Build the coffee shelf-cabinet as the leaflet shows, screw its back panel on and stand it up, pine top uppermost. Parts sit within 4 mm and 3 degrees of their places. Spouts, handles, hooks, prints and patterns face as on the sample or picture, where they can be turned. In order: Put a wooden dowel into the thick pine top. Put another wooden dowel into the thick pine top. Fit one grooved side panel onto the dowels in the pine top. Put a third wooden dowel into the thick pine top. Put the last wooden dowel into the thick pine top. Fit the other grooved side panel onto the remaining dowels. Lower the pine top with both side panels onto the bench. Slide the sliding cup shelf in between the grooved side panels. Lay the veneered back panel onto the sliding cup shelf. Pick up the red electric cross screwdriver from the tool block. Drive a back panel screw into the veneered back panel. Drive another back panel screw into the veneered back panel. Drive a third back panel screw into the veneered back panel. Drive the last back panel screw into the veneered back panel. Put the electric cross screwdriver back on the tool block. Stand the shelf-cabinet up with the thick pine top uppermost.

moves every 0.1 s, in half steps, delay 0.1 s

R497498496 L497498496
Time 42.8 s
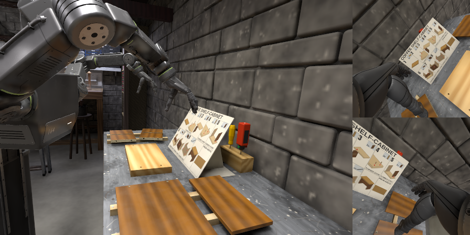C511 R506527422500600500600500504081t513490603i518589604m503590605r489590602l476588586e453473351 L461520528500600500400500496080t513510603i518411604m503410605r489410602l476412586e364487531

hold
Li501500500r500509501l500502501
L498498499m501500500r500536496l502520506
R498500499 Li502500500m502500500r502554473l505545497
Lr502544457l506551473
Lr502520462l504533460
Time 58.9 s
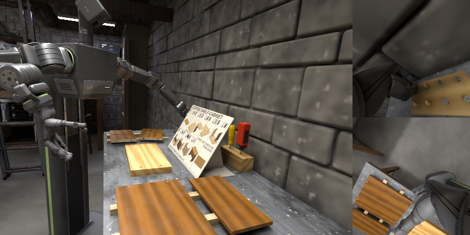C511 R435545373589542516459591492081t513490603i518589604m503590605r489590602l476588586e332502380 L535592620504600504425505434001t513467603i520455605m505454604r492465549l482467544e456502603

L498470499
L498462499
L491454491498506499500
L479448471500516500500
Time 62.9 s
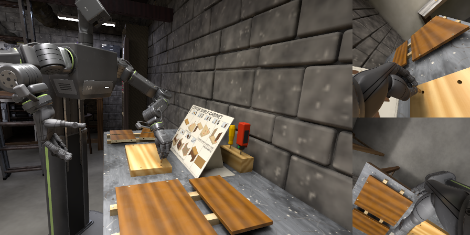C511 R434545372589542517459591492081t513490603i518589604m503590605r489590602l476588586e332502380 L490585451504600497437505577000t513466603i520455605m505454604r492465549l482467544e481529546

hold
hold
L500498504
hold
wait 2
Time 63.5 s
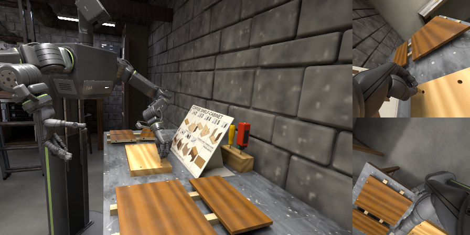C511 R435545372589542517459591492081t513490603i518589604m503590605r489590602l476588586e332502380 L490585452504600496437505577000t513466603i520455605m505454604r492465549l482467544e481528546

L496504503
L496508503
L496512503
L496512503
hold
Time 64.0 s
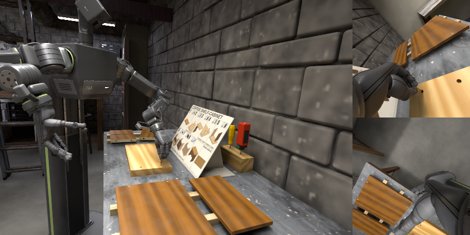C511 R434545372589542517459591492081t513490603i518589604m503590605r489590602l476588586e332502380 L489586452504600496437505577000t513466603i520455605m505454604r492465549l482467544e481529546

L499504502
L499502502
hold
hold
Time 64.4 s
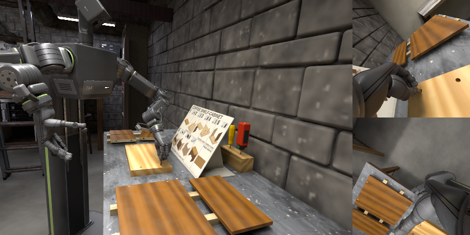C511 R435545372589542517459591492081t513490603i518589604m503590605r489590602l476588586e332502380 L489587452504600496437505577000t513466603i520455605m505454604r492465549l482467544e481530546

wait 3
L501502503
L501506503
L499508502
L498508504
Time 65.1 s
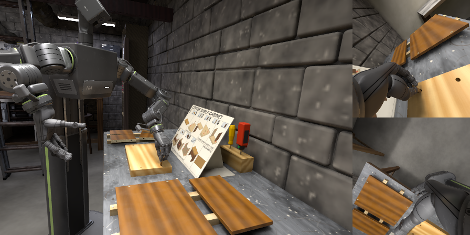C511 R435545372589542517459591492081t513490603i518589604m503590605r489590602l476588586e332502380 L489588452504600496437505577000t513466603i520455605m505454604r492465549l482467544e480530546

L498508504
L500510504
hold
hold
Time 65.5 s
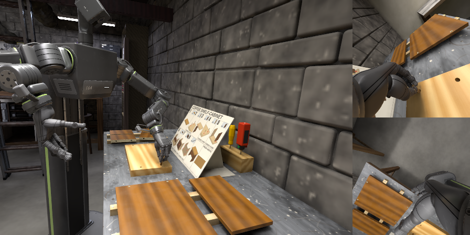C511 R434545372589542517459591492081t513490603i518589604m503590605r489590602l476588586e332502380 L489588452504600496437505577000t513465603i520454605m505454604r492465549l482467544e480530546

hold
L498504504
hold
hold
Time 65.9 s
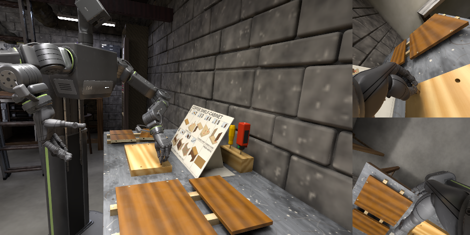C511 R434545372589542517459591492081t513490603i518589604m503590605r489590602l476588586e332502380 L489589452504600496437505577000t514464602i520453606m505454604r492465549l482467544e480531546

hold
hold
hold
hold
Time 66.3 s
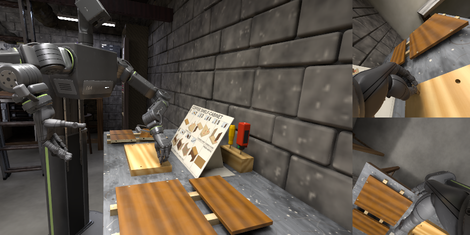C511 R434545372589542517459591492081t513490603i518589604m503590605r489590602l476588586e332502380 L489589452504600496437505577000t514464602i520453606m505454604r492465549l482467544e480531546

Lt500499500i499502499m500501500r500499500l500499500
Lt499504501i500498499m500497500r500500502l500500502
Lt499511502i501492500m500492501r500502503l500501503
Lt499513502i501491500m500491501r500501505l500501505
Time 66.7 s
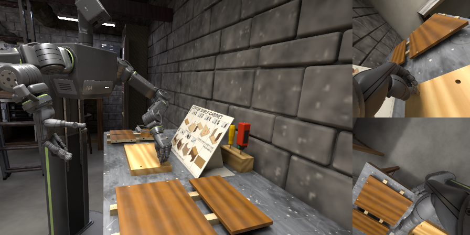C511 R434545372589542517459591492081t513490603i518589604m503590605r489590602l476588586e332502380 L489589452504600496437505577000t514465603i520452605m505453604r492465549l482466545e480531546

Lt500511501i500492500m500491501
Lt500505500i499496500m500496500r500499503
Lt500502500i499499500r500500502
hold
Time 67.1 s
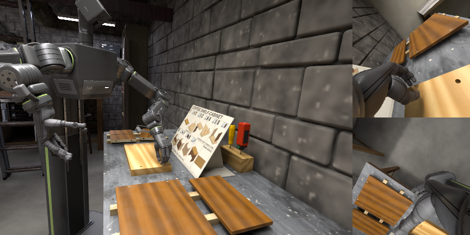C511 R435545372589542517459591492081t513490603i518589604m503590605r489590602l476588586e332502380 L489590452504600496437505577022t513478604i521443605m505443605r492466554l482467549e480531546

hold
hold
L499494502
L499484502
L499472502
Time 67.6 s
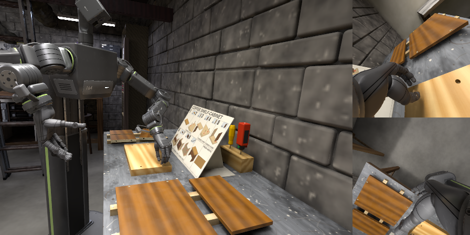C511 R435545372589542517459591492081t513490603i518589604m503590605r489590602l476588586e332502380 L489589452504600496437505577022t513478604i520443605m505443605r492466555l482467550e480531546

L498466504
L498470508
L496480516
L494492524
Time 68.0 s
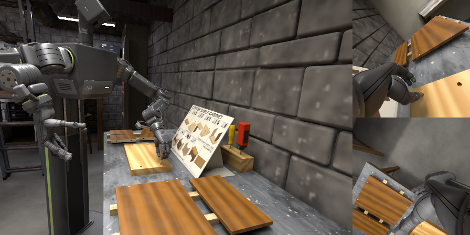C511 R435545372589542517459591492081t513490603i518589604m503590605r489590602l476588586e332502380 L489584452504600496437505577022t513478604i520443605m505443605r492466555l482467550e481529546

L493498530
L494500529
L494502520
L497506510
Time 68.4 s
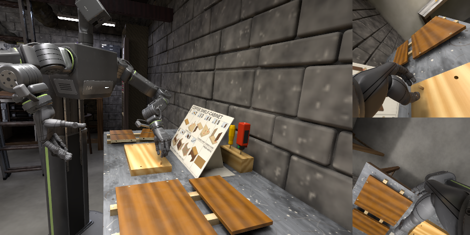C511 R435545372589542517459591492081t513490603i518589604m503590605r489590602l476588586e332502380 L488584457504600496437505577022t513478604i520443605m505443605r492466555l482467550e481529551

L498510504e501498498
L499514502
L499518502
L499522502
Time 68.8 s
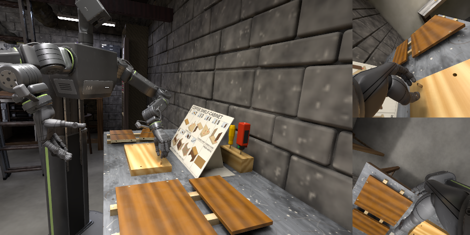C511 R435545372589542517459591492081t513490603i518589604m503590605r489590602l476588586e332502380 L488586457504600496437505577022t513478604i520443605m505443605r492466555l482467550e481528551

L499522502
L499522502
L499522502
L498520504
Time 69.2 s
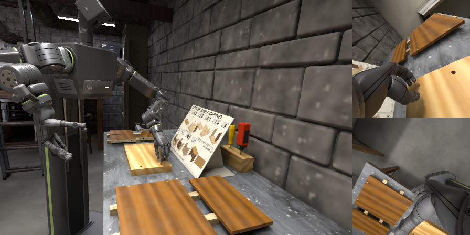C511 R434545372589542517459591492081t513490603i518589604m503590605r489590602l476588586e332502380 L488589457504600496437505577023t513478604i521442606m505443605r492466555l482467550e480530551

L500516504i499503500
L500510504
Li499504499
Li499505499
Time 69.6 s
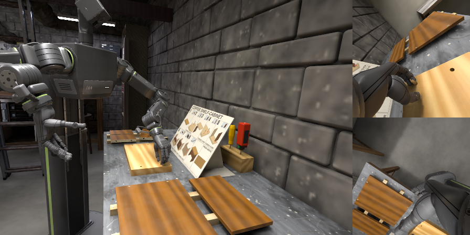C511 R435545372589542517459591492081t513490603i518589604m503590605r489590602l476588586e332502380 L488592457504600496437505577023t513478604i520441606m505443605r492466555l482467550e479531550

hold
Li499506499
hold
L498496504i499507498
L499490502
L500478500
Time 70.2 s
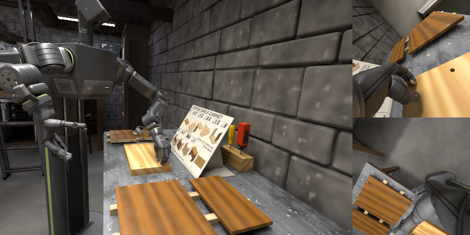C511 R435545372589542517459591492081t513490603i518589604m503590605r489590602l476588586e332502380 L488592457504600496437505577022t513478604i520443605m505443605r492466555l482467550e479532550

L500468500i499505499
L501462503
L497464505
L496470507i501498501
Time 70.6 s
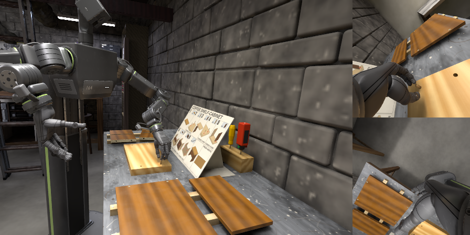C511 R434545372589542517459591492081t513490603i518589604m503590605r489590602l476588586e332502380 L488587457504600496437505577020t513478604i519448604m505443605r492466555l482467550e480530551

L495482509i501496501
L496494507i501496501
L497502505
hold
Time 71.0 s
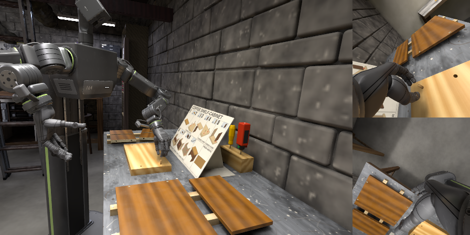C511 R435545372589542517459591492081t513490603i518589604m503590605r489590602l476588586e332502380 L488584458504600496437505577021t513478604i520444605m505443605r492466555l482467550e480529552

hold
hold
L497502505
L497504510e503494504
L497508510
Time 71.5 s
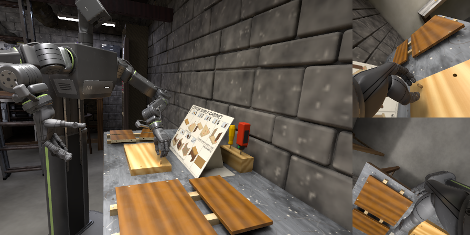C511 R435545372589542517459591492081t513490603i518589604m503590605r489590602l476588586e332502380 L488585458504600496437505577022t513478604i520444605m505443605r492466555l482467550e480529552

L499508506
L498512504
L498512504
L498512504
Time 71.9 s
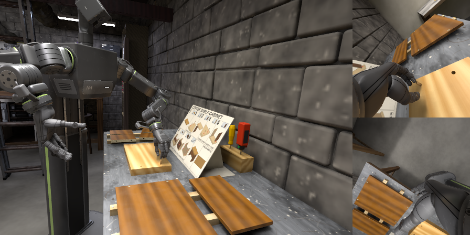C511 R435545372589542517459591492081t513490603i518589604m503590605r489590602l476588586e332502380 L488587459504600496437505577022t513478604i520444605m505443605r492466555l482467550e480529553

L499510502
L499510502
Li500499500
hold
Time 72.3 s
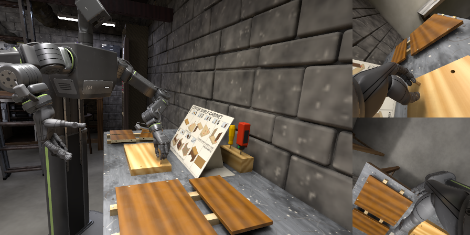C511 R434545372589542517459591492081t513490603i518589604m503590605r489590602l476588586e332502380 L488588459504600496437506577021t513478604i520444605m505443605r492466555l482467550e480529552

hold
L498508504i500498501
L498512504
L498514504
L499514502
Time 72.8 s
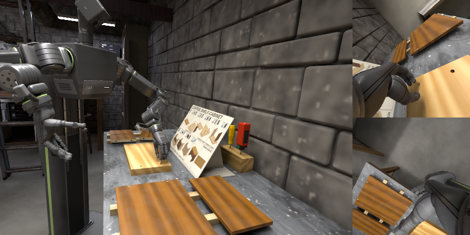C511 R434545372589542517459591492081t513490603i518589604m503590605r489590602l476588586e332502380 L487589459504600496437506577021t513478604i520444605m505443605r492466555l482467550e479530552

L499514502
Li501497501
L498512504
hold
Li501495502
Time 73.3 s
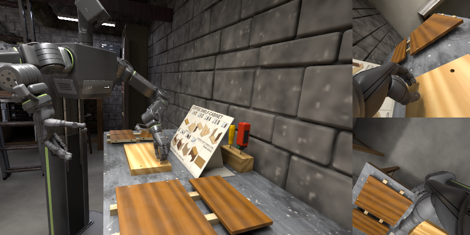C511 R434545373589542517459591492081t513490603i518589604m503590605r489590602l476588586e332502380 L488589458504600495437507577021t513478604i520445605m505443605r492466555l482467550e479530552

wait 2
L498516504i501494501
hold
L498518504
L498518504i501494502
L498520504i501493502
hold
Li502493502
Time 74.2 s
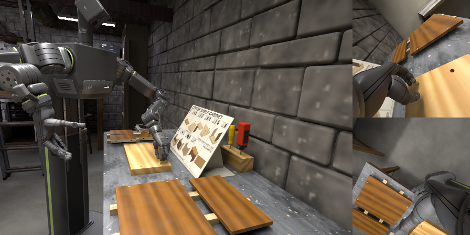C511 R434545373589542517459591492081t513490603i518589604m503590605r489590602l476588586e332502380 L488590458505600495437507577021t513478604i519445604m505443605r492466555l482467550e479531552

Li502492503
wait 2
L498502504i502491502
L499484506
L500466518
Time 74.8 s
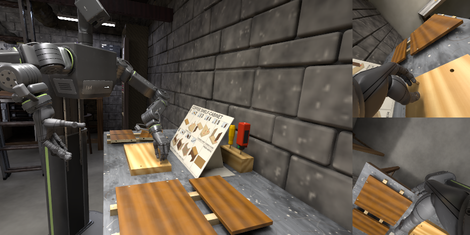C511 R434545373589542517459591492081t513490603i518589604m503590605r489590602l476588586e332502380 L487589459504600495437507577022t513478604i520443606m505443605r492466555l482467550e479531553

L498454535502498501500i500499500
L494460571502494501500i499505499
L491474604500490500500i499506498e486468592
L492484627500488500500e476462611
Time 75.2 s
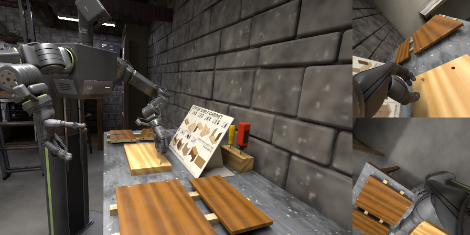C511 R435545372589542517459591492081t513490603i518589604m503590605r489590602l476588586e332502380 L487583466504600496435505576024t513478604i521440606m505443605r492466555l482467550e479527558

L493488634500488500500
L497490636501488503500
L497490636501488503500
L498490637502488501500
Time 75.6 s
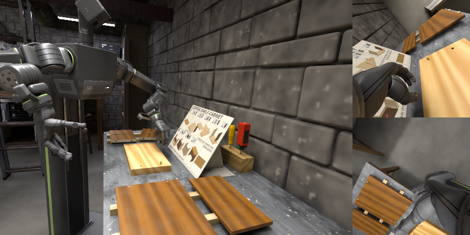C511 R435545373589542517459591492081t513490603i518589604m503590605r489590602l476588586e332502380 L486580489504600496430505571022t513478604i520443605m505443605r492466555l482467550e474520578

L501490636500486500500
L504490635500486500500
L508490635500484500500
L511490634500484500500
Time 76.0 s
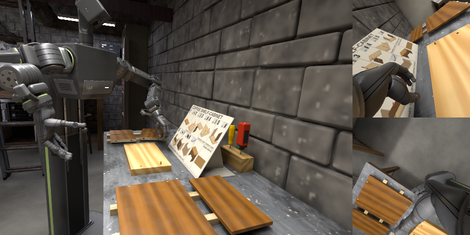C511 R435545373589542517459591492081t513490603i518589604m503590605r489590602l476588586e332502380 L487579512504600496424506565022t513478604i520443605m505443605r492466555l482467550e462509597

L514492634502484501500
L517492631502484501500
L522494631502482501500
L526494631500480500500
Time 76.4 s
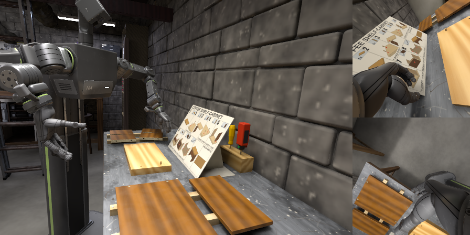C511 R435545373589542517459591492081t513490603i518589604m503590605r489590602l476588586e332502380 L490577535504600497418505557022t513478604i520443605m505443605r492466555l482467550e449494608

L531496631500480500500
L536498629500480500500
L541500628500478500500
L545500625500478500500
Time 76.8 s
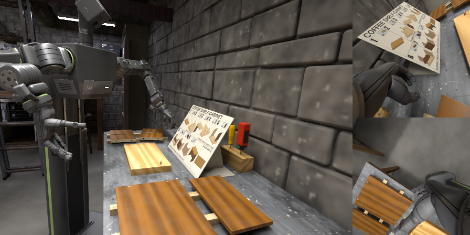C511 R434545373589542517459591492081t513490603i518589604m503590605r489590602l476588586e332502380 L495577557504600497412505547022t513478604i520443605m505443605r492466555l482467550e440483612

L551502623501476498500
L554504621503476499500
L560508619503476499500
L563510617502476501500
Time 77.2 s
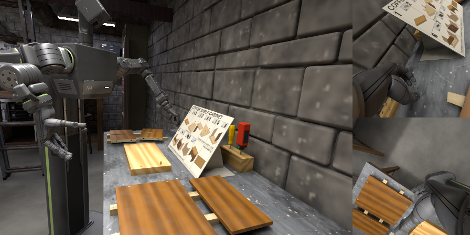C511 R434545373589542517459591492081t513490603i518589604m503590605r489590602l476588586e332502380 L504577579505600498406505535022t513478604i520443605m505443605r492466555l482467550e437480612

L566512616500476500500
L566514611500476500500
L565514609501478498500
L563516603501480498500
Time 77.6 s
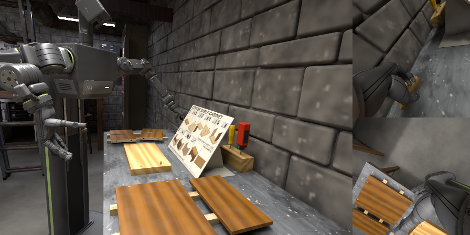C511 R435545373589542517459591492081t513490603i518589604m503590605r489590602l476588586e332502380 L515580599504600498402504521022t513478604i520443605m505443605r492466555l482467550e442481611

L562516598501482498500
L550516581501484498500
L536514561503486499500
L519508537
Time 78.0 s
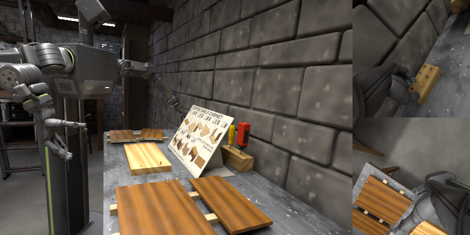C511 R435545373589542516459591492081t513490603i518589604m503590605r489590602l476588586e332502380 L525582615505600499401505511022t513478604i520443605m505443605r492466555l482467550e449487608

L509504518
hold
hold
L498498499500498500500
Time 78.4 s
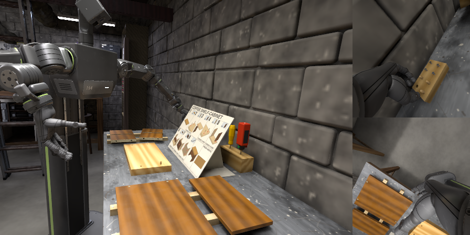C511 R435545373589542516459591492081t513490603i518589604m503590605r489590602l476588586e332502380 L527583618505600500400505509022t513478604i520443605m505443605r492466555l482467550e449491608

hold
hold
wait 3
L498500499
L499500497
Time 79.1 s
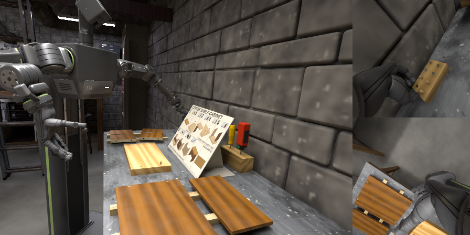C511 R435545373589542516459591492081t513490603i518589604m503590605r489590602l476588586e332502380 L527583618505600500400505508022t513478604i520443605m505443605r492466555l482467550e449491608

hold
hold
hold
L498512499
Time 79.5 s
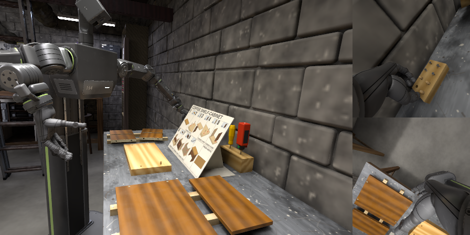C511 R435545373589542516459591492081t513490603i518589604m503590605r489590602l476588586e332502380 L527583618505600500400505508022t513478604i520443605m505443605r492466555l482467550e449491608

L498526499
L497534501
L497532501
L498528499e489544499
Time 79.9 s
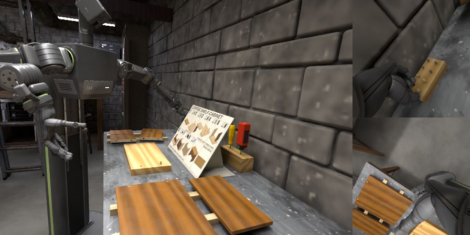C511 R435545373589542517459591492081t513490603i518589604m503590605r489590602l476588586e332502380 L527587618505600500400505508022t513478604i520443605m505443605r492466555l482467550e448496608

L499526497
L498516499
hold
hold
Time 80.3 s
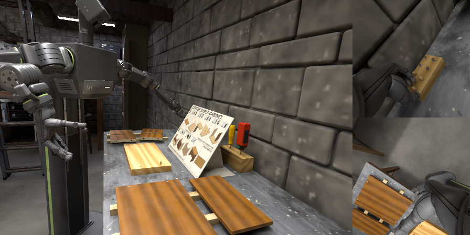C511 R435545373589542516459591492081t513490603i518589604m503590605r489590602l476588586e332502380 L527592618505600499400505508022t513478604i520443605m505443605r492466555l482467550e446502608

hold
Lt500498500i500502500m500503500
Lt500496500i500504500m500505500
Lt500496500
Lt500496500i500504500m500505500
Lt500496500i500504500m500505500
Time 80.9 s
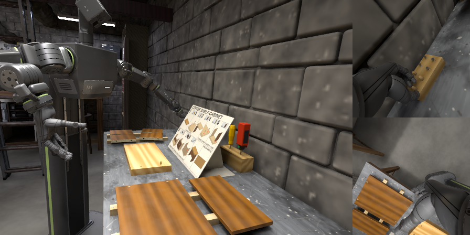C511 R435545373589542516459591492081t513490603i518589604m503590605r489590602l476588586e332502380 L527592618505600500400505508015t513475604i520446605m505447605r492466555l482467550e446503608

Lt500496500i500504500m500505500
Lt500496500i500504500
Lt500499500i499500500m500501500
Lt500494498i499503499m500503499r500500499l500500499
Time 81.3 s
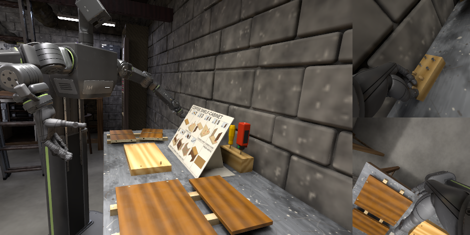C511 R435545373589542516459591492081t513490603i518589604m503590605r489590602l476588586e332502380 L527592618505600500400505508006t513471604i520451605m505453605r492466555l482467550e446503608

Lt500499500i499500500m500501500r499500500l501500500
Lt500496499i500502500m500502499r500500499
Lt500496499i500502500m500503499r500500498l500499498
Lt500495498l500500498
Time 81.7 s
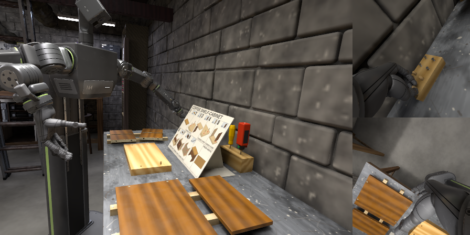C511 R435545373589542516459591492081t513490603i518589604m503590605r489590602l476588586e332502380 L527592618505600500400505508003t513469604i519452605m505453605r491466555l482467549e446503608

Li500502499m500504498r500500498l500500498
Lr500500498l500500498
Lt500497500m500503499r500500498
Lr500500498
